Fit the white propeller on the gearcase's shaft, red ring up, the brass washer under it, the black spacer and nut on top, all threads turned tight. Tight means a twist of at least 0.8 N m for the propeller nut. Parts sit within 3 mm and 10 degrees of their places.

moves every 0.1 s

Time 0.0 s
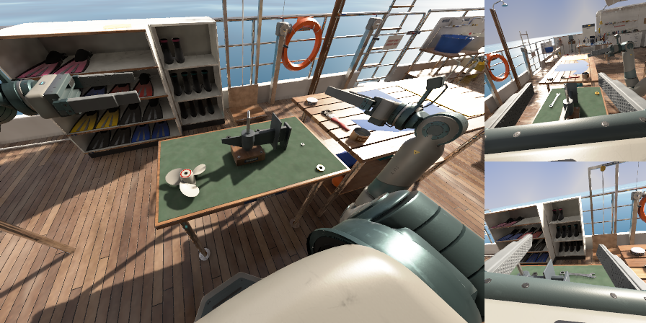C548 R583560386450507587584531545128e602636306 L434542355588507547547498412128e356582253

R500499498 L500499498
B502496497
B506485490
B511471480
B516459472
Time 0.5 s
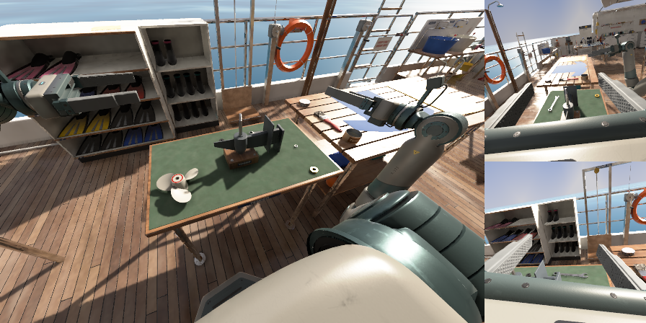C547 R583560387451507587584530545128e601636306 L434542355588507547547498412128e355582251

R505503504 B520451466
B521447464
B519449465
B516456470
B513467476
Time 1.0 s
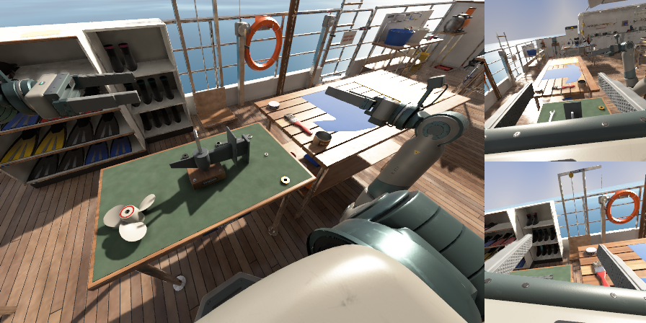C548 R582561386450507586583531545128e599636304 L434542354588507547547498412128e353582249

B508480485
hold
hold
hold
hold
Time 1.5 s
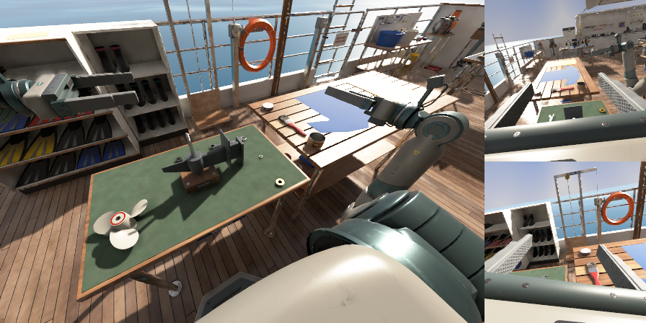C547 R583560386450507587584530545128e603636307 L433542355588507547547498412128e356582254

hold
hold
hold
hold
hold
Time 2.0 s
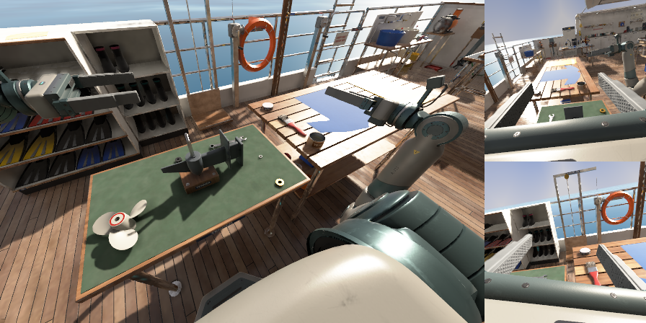C548 R583560386450507587584531545128e602636306 L434542355588507547547498412128e356582253

hold
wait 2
R498497498
R496495499501499499500
R492492499502497498500
R489489499503496497500
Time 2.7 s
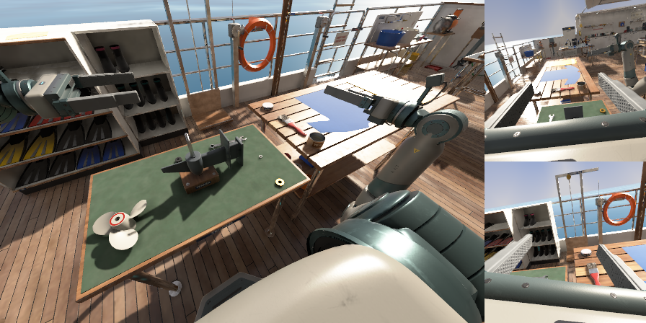C548 R581559386449507586583529547128e602635307 L434542355588507547547498412128e356582253

R484485499503495495500
R480481498504494494500
R476479497505492493500e514483512
R473477496506490492500e516481512
R469476495506489491500e517477514
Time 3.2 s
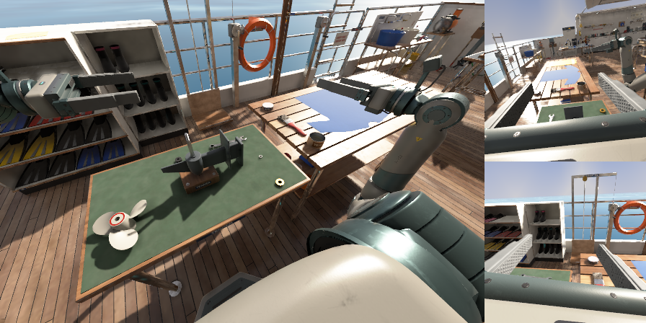C548 R571551386440507580579517558128e608629311 L434542355588507547547498412128e356582253

R466475494506489490500e518474517
R463475492506488489500e519471518
R460476489506487488500e520468518
R459478487506486487500e521465517
R458480484506485487500e521462516
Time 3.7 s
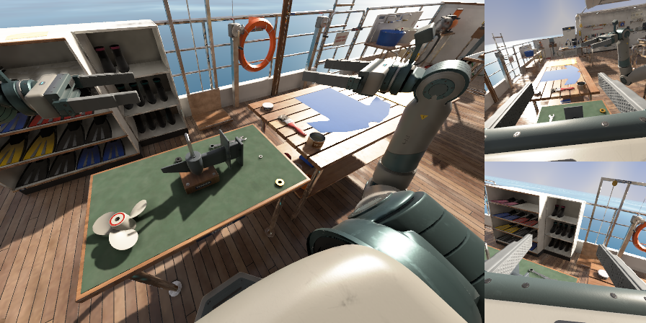C548 R554541382427513568568497573128e617615319 L434542355588507547547498412128e356582253

R458483482506485486500e522459515
R458487480505485485500e521456515
R459490479505485484500e522452513
R461494478503485484500e522449511
R464498477502485484500e522447508
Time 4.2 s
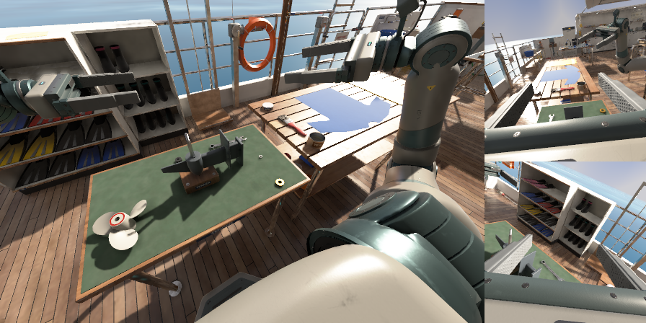C548 R535536374419528551546478586128e627594325 L434542355588507547547498412128e356582253

R468503476501486483500
R472507476500487483500
R476510476499488483500
R481512477498489484500
R486515478497490484500
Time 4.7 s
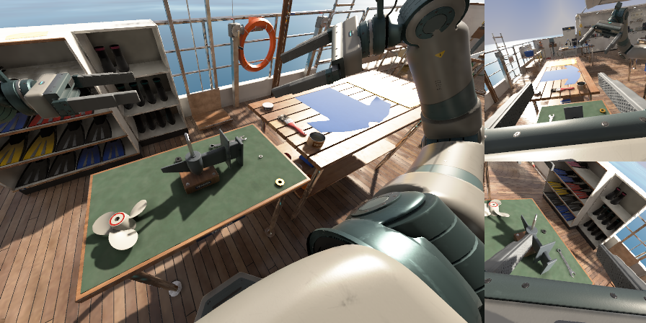C548 R524540365421550535522470593128e636568326 L434542355588507547547498412128e356582253

R491516479496492484500
R497517481494494484500
R501518482494496485500
R505518483493497486500e509442479
R509517485493499487500e507443476
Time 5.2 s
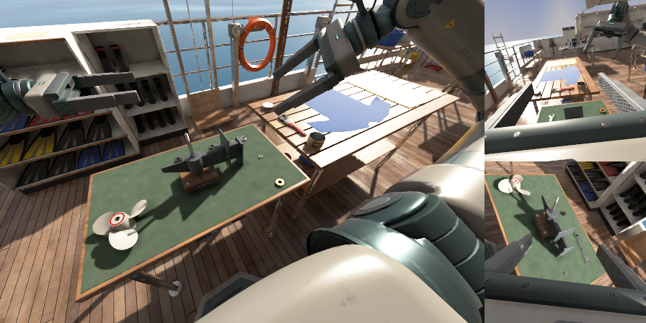C548 R523549357432570524508475597128e641542319 L434542355588507547547498412128e356582253

R514515487492501489500e505442471
R517514488492503490500e503445469
R519512489492504491500e502447467
R521510490493505491500e499450467
R522508491493506492500e497453467
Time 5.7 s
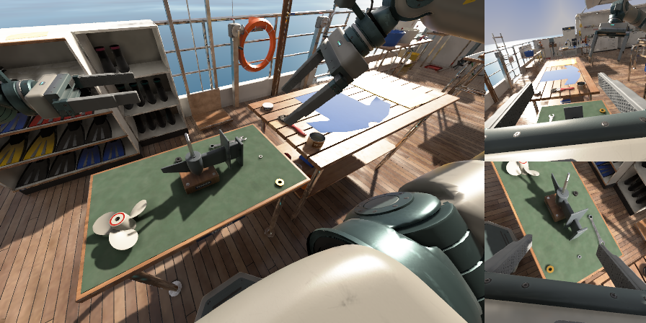C548 R531555353445582517510486598128e643519305 L434542355588507547547498412128e355582253

R523507492493507493500e496456466
R523505493493508495500e495460466
R523503493494509496500e494465467
R523501494495509497500e493468468
R522501494496509497500e492471469
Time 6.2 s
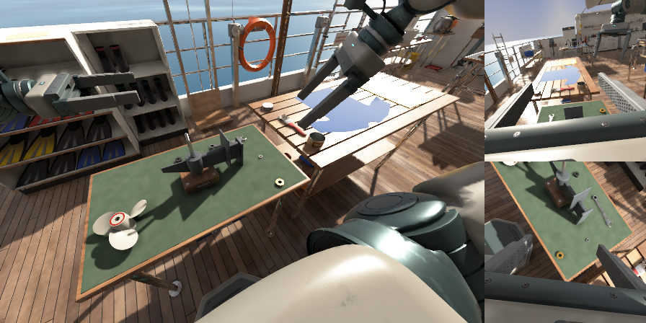C548 R542557350453587516522495597128e641502289 L434542355588507547547498412128e356582253

R521500495496509498500e492473471
R520499495497509498500e491476473
R518498496497508499500e492479476
R517498496498507499500e492482478
R515497496498507499500e492484480
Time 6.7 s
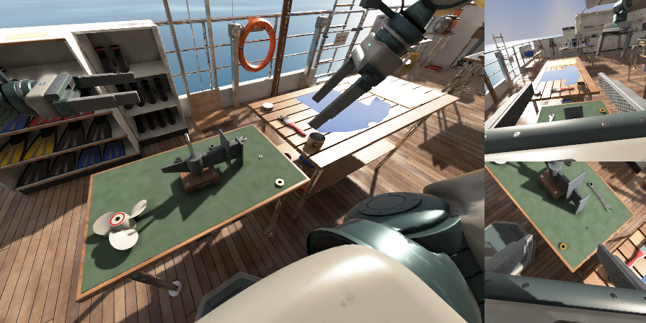C547 R550558349456588517534499594128e638492277 L434542355588507547547498412128e356582253

R513497497499506499500e493487483
R511497497499505499500e494489486
R509498497499504500500e495492489
R507498498500503500500
R504499498500502500500
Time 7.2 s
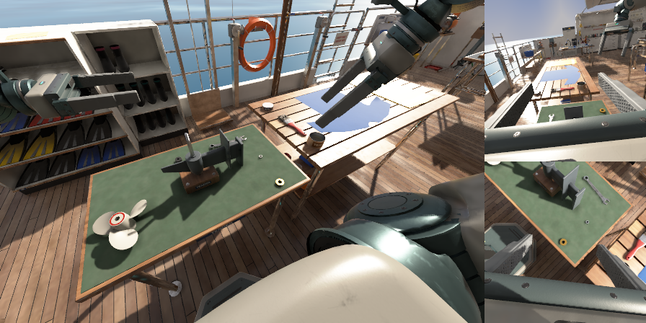C547 R554557348458589519541500591128e636488270 L434542355588507547547498412128e356582254

hold
hold
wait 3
R500498497
hold
hold
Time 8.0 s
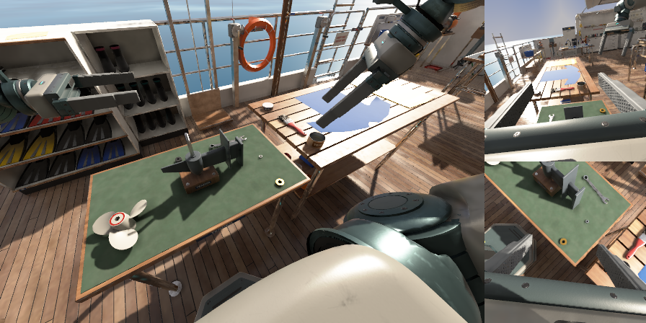C547 R555556348458589519541500591128e636488269 L434542355588507547547498412128e356582254

hold
R500511500500500500460e507510511 L489490498
R499525502500500500460e511517517 L478479497
R498542504500500500460 L465467497
R498552504500501500471 L458461497
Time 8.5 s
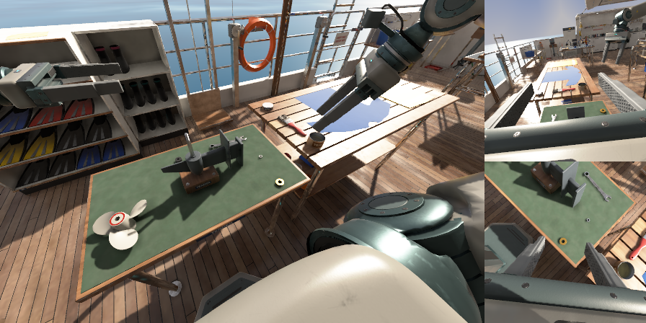C547 R554567349458589519541500591064e639492273 L425535355588507547547498412128e354578253

R498558505 L453457496
R498559506 L452457496
R499559508 L455458496
R499558510 L460462496
R500558510 L467469497
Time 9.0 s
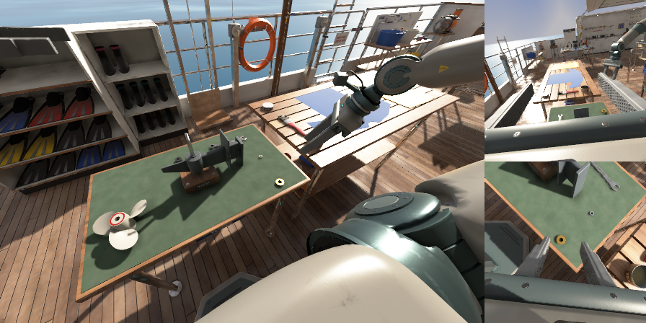C547 R553594353458589519542501591060e639496287 L405517354588507547547498412128e352565255

R499559507 L475476497
R497559500501500499500 L486485498
R495558493 L494493498
R492553488
R491547487
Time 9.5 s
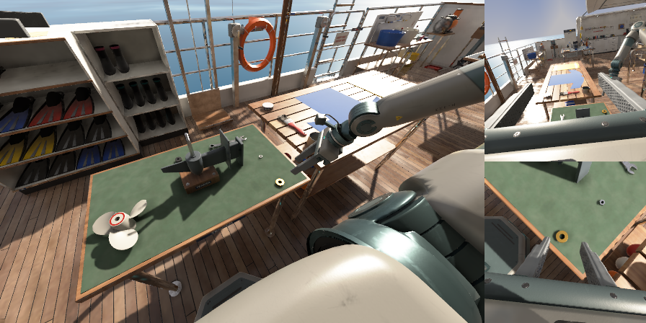C548 R551620352458589519542500591060e635502306 L400512353588507547547498412128e353560256

R490537490
R492528495
R494516498
hold
hold
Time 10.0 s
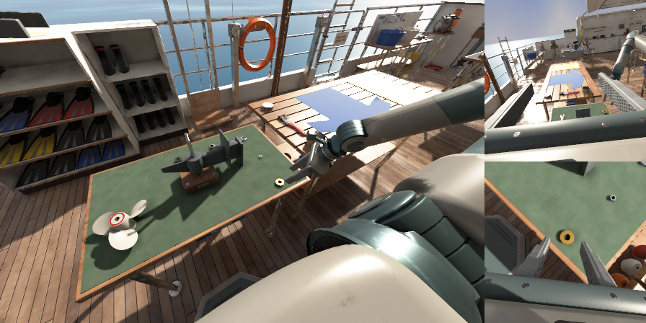C548 R548630351458589519542500591060e639518312 L400512353588507547547498412128e352560255

hold
hold
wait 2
R501499499 L500499498
L500498497
hold
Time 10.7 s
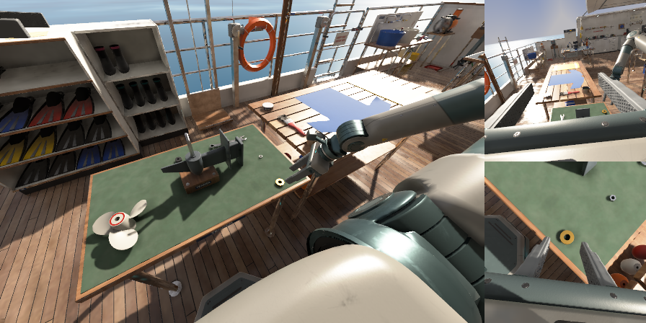C548 R549629351459589520542500591060e640518312 L400512353588507547547498412128e352560255

hold
hold
hold
R494513503
R489526507
R486535510
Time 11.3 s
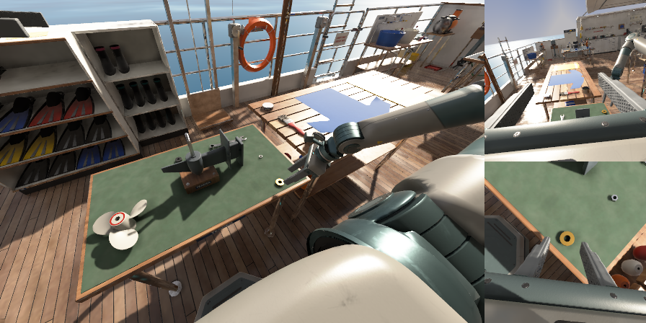C547 R547633352458589519542500591060e641525315 L400512353588507547547498412128e352560256

R486534510500500501500
R488528507
R490522504
R492516503
R494511501
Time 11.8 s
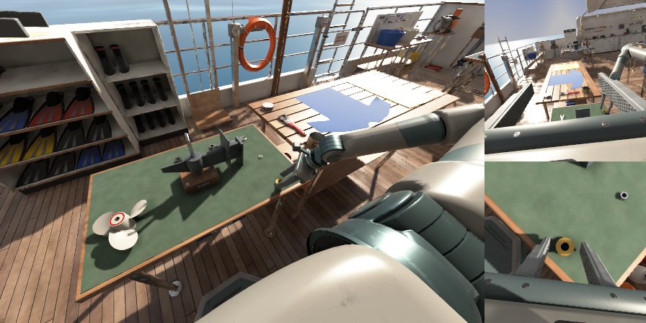C548 R542646355458589519542500591060e641545320 L400512353588507547547498412128e352560255

R496506501
R499502500
hold
hold
hold
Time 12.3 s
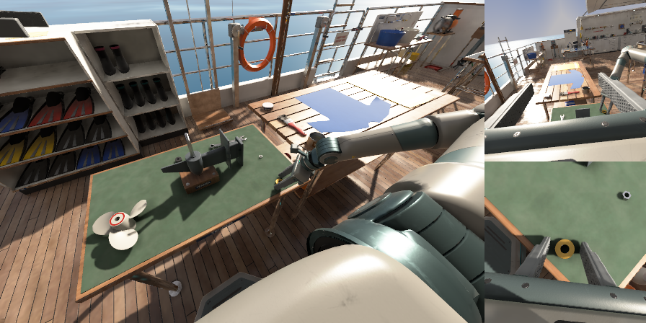C548 R541648356458589519542500591060e641548320 L400512353588507547547498412128e352560255

R500499499500500500468
hold
hold
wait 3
R499497499
R498489499
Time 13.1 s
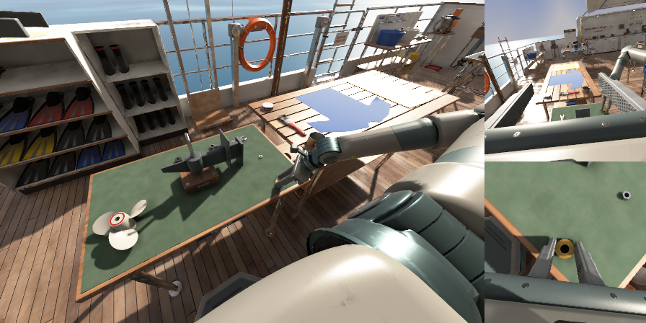C548 R541648356458589519542500591037e641548320 L400512353588507547547498412128e352560255

R495478500
R488465503
R478456506500499500500
R468452508500497500500
R461452508500496500500
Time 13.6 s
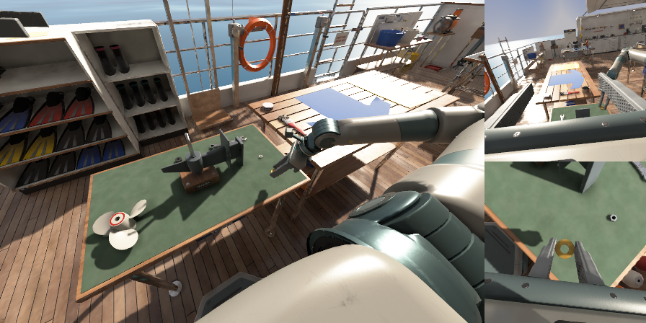C548 R532631359458589518540500592037e641550321 L400512353588507547547498412128e352560256

R458451505500495500500
R457451502500495500500
R458450498501495500500
R458450494501496500500
R458450492500496500500
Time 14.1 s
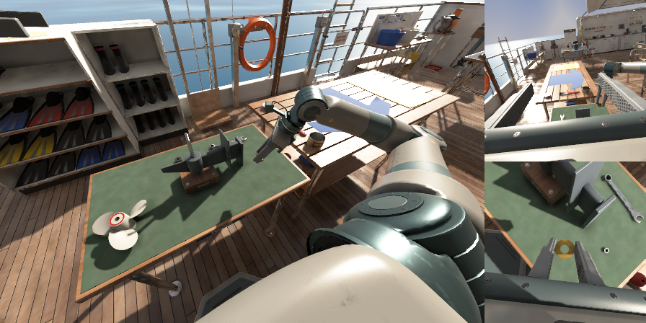C548 R513609359456589516534500594037e624578336 L400512353588507547547498412128e352560255

R457451491500496500500
R454454492500495500500
R451458494500495500500e426496545
R447463497500495500500e432483540
R444467501500496500500e439472534
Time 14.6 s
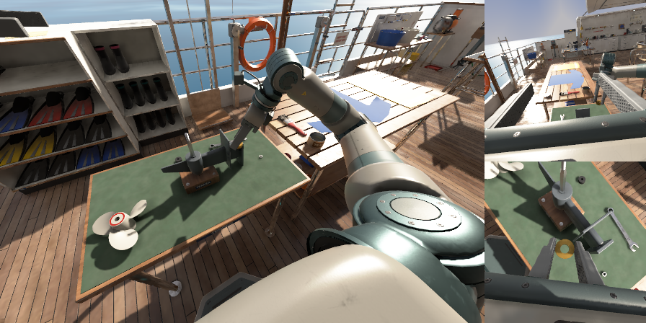C548 R492591357456589512527500596037e593580357 L400512353588507547547498412128e352560255

R442471504501496501500e444469528
R441474506501496501500
R440477508501495501500
R441479510500496501500e446477514
R445482510500497501500e454475510
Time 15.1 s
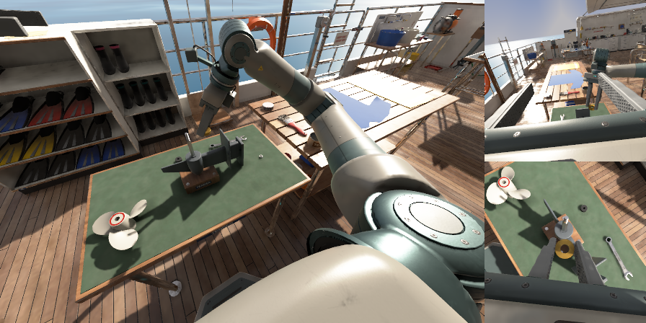C548 R466580360456589509520500598037e567568367 L400512353588507547547498412128e353560255

R452485509e458482506
R464493506e467494503
R475501505
R487503503
hold
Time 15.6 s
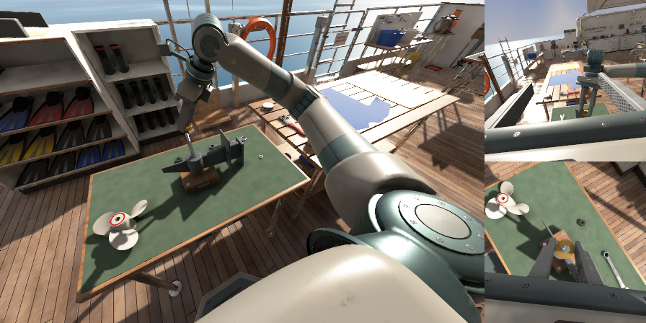C548 R452579363455589509519500598037e554564369 L401512353588507547547498412128e353560255

hold
hold
hold
R500502499
R499505498
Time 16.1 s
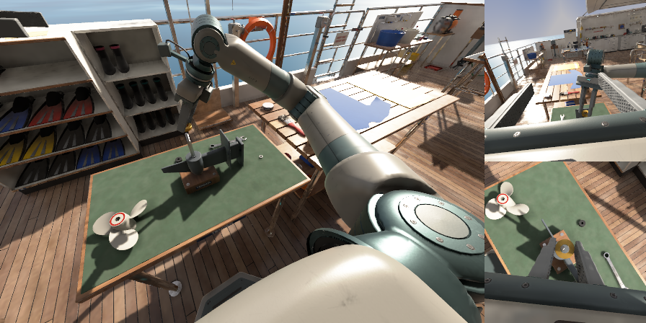C548 R452579363455589509520500598037e554564369 L401512353588507547547498412128e353560255

R498507497
R497507497 L501499499
R498507497
R499508498
R501508499
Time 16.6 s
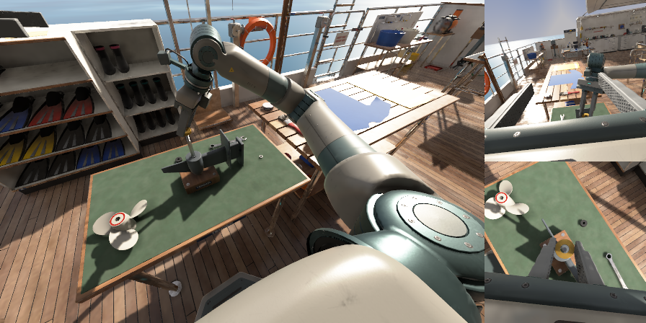C548 R451583362455589509519500598037e553566369 L400512353588507547547498412128e353560255

R501509499
R501511499
R501512499
R501514499
R501514500
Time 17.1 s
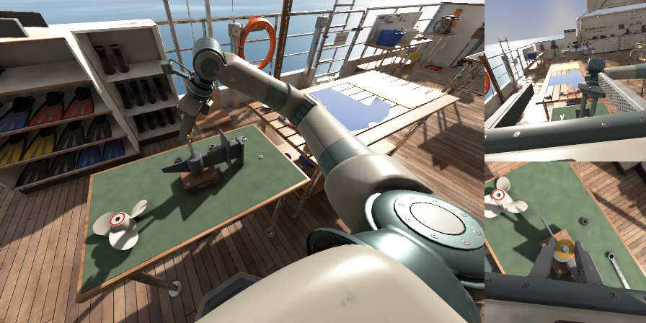C548 R451589362455589509520500598037e554570368 L400512353588507547547498412128e353560255

R501516499
R501516499
R501519499
R501522500
R501528499
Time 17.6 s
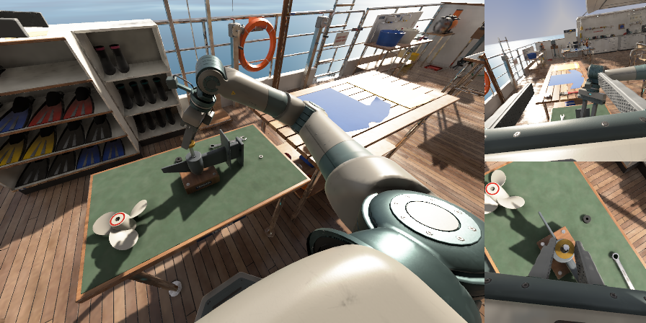C548 R451598363455589509519500598037e556575367 L400512353588507547547498412128e353560255

R501530499
R501528499
R501523499
R501516499
R501512499
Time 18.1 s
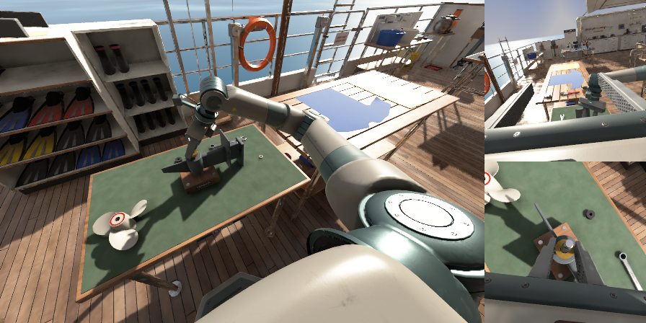C548 R451609362455589509520500598037e559582365 L400512353588507547547498412128e353560255

hold
hold
hold
hold
R501499499500500500523
hold
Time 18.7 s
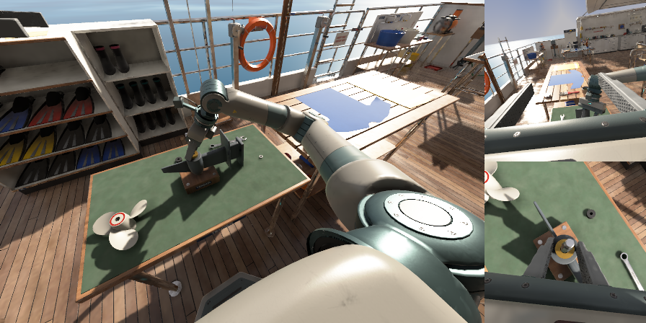C548 R451610363455589509520500598059e559583365 L400512353588507547547498412128e353560255

hold
hold
R503495498
R509487497
R518479490
R527475480
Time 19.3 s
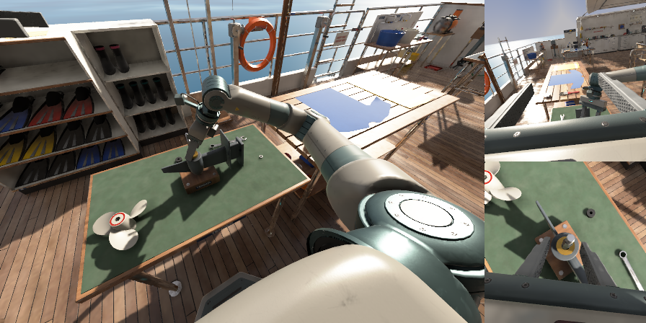C548 R453607361455589509519500598060e561581365 L400512353588507547547498412128e353560255

R528480466500499500516
R519492452500496500500
R500503445500493500500
R479509445499490501500
R462511450499488501500
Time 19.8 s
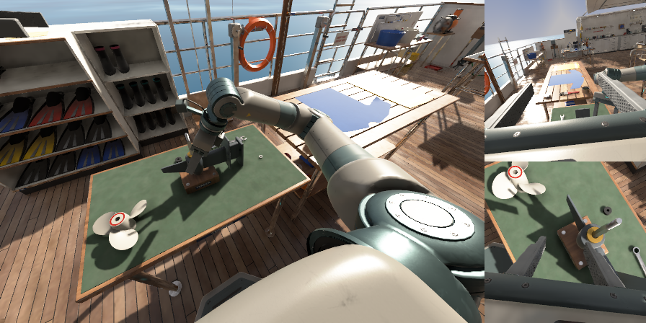C548 R457604342453588506513500599076e560581366 L400512353588507547547498412128e352560255

R452511456499488501500
R447511461500488502500
R446512464500488502500
R445515468500488503500
R445517470500488503500
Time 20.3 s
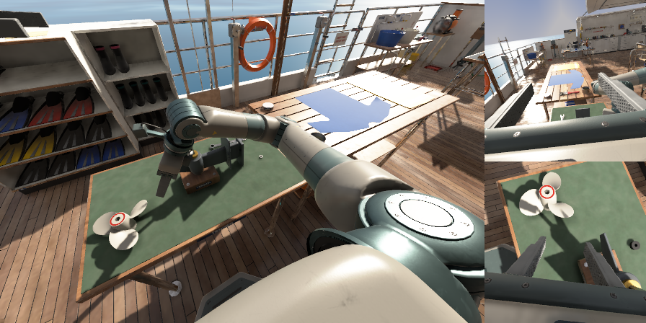C548 R434610325451587497494500600076e535587363 L400512353588507547547498412128e353560255

R445519472500488503500
R444518472500489504500
R446517473500490504500
R449517475500492503500
R458516480500495502500
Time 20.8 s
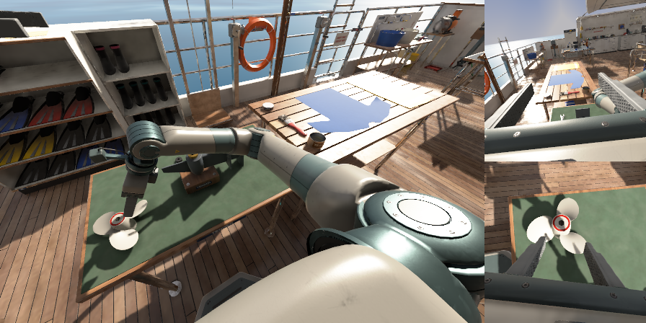C548 R410618313449585488477500597076e515592355 L400512353588507547547498412128e353560255

R468516486
R481512492
R491507496
hold
R501500499500500501500
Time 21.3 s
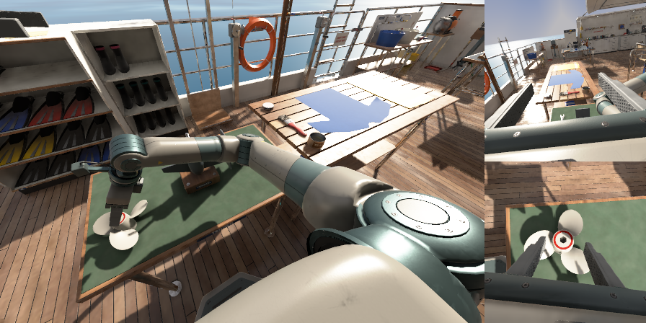C548 R400623309449585487475500597076e507595351 L401512353588507547547498412128e353560255

R501499500
hold
R500504498
R497513495500498500500
R494520493
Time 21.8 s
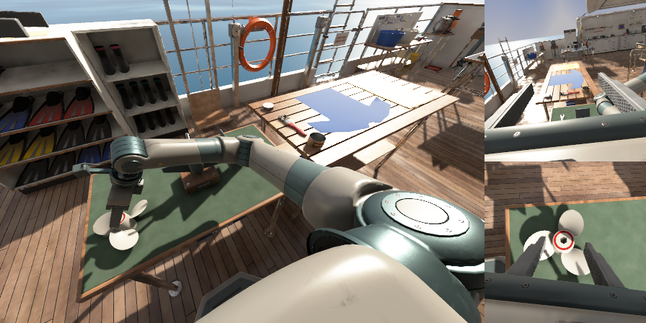C548 R400625308449585487475500597076e507596350 L401512353588507547547498412128e353560255

R491521494
R491519495
R492516496
R494512497
R495509498
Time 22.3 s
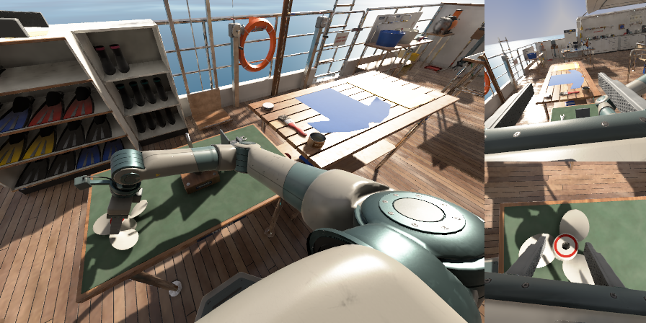C548 R396634306449585486474500596076e505600347 L401512353588507547547498412128e353560255

R497506498
R499503499
hold
hold
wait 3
R502498501
